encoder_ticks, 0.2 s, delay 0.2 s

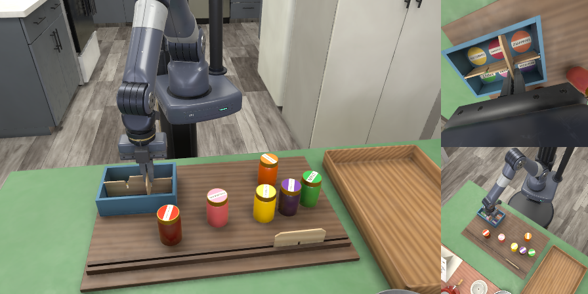R joints 31 45 88 0 46 -15, 455 -239 94, 0 0 -100, 28 96 0, 3. Torso joints 496. Base. Camera 1136 -314 662, -75 31 -58, 38 93 0
2403,2560,3054,2047,2574,1880,3,496,0,0,2048

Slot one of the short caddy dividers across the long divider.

2404,2597,3062,2048,2522,1873,0,496,0,0,2048
